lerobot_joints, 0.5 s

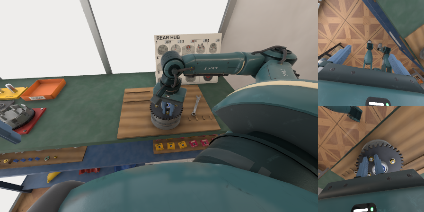R joints 74 74 -76 133 -94 92 117, 325 -278 112, 0 0 -100, 85 52 0, 18. L joints 105 48 -81 116 -72 103 -109, 377 177 261, 0 0 -100, 0 -100 0, 110. Torso joints 409. Base. Head -38 47. Camera 92 -49 488, 54 -42 -73, -61 -79 0
{"right_j1.pos": 73.8, "right_j2.pos": 74.5, "right_j3.pos": -75.7, "right_j4.pos": 133.2, "right_j5.pos": -94.2, "right_j6.pos": 91.8, "right_j7.pos": 116.7, "right_grip.pos": 17, "left_j1.pos": 104.8, "left_j2.pos": 47.8, "left_j3.pos": -81.1, "left_j4.pos": 115.9, "left_j5.pos": -72.0, "left_j6.pos": 103.2, "left_j7.pos": -108.9, "left_grip.pos": 100, "t1.pos": 409.5, "forward.pos": 0.0, "left.pos": 0.0, "turn_left.pos": 0.0, "pan.pos": -37.9, "tilt.pos": 46.6}

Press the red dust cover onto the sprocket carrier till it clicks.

{"right_j1.pos": 79.1, "right_j2.pos": 74.3, "right_j3.pos": -74.2, "right_j4.pos": 126.4, "right_j5.pos": -89.3, "right_j6.pos": 95.8, "right_j7.pos": 83.8, "right_grip.pos": 56, "left_j1.pos": 104.6, "left_j2.pos": 47.9, "left_j3.pos": -81.2, "left_j4.pos": 116.1, "left_j5.pos": -72.2, "left_j6.pos": 103.0, "left_j7.pos": -108.9, "left_grip.pos": 100, "t1.pos": 411.6, "forward.pos": -0.2, "left.pos": 0.0, "turn_left.pos": 0.0, "pan.pos": -37.8, "tilt.pos": 46.6}
